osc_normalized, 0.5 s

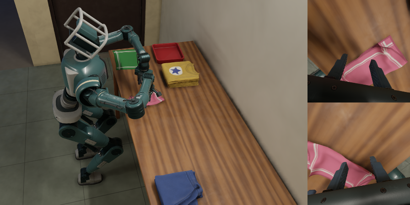R 372 -188 78, 1 4 -100, -62 -78 -4, 51. L 394 -11 76, 0 -5 -100, 73 -68 3, 51. Base. Camera 15 -1431 1384, 22 67 -71, 96 -26 5

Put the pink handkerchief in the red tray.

[0.061, 0.054, -0.052, 0.004, 0.034, -0.442, 0.08, -0.046, -0.069, -0.057, -0.016, 0.013, 0.442, 0.07, 0.000, 0.000, 0.000]
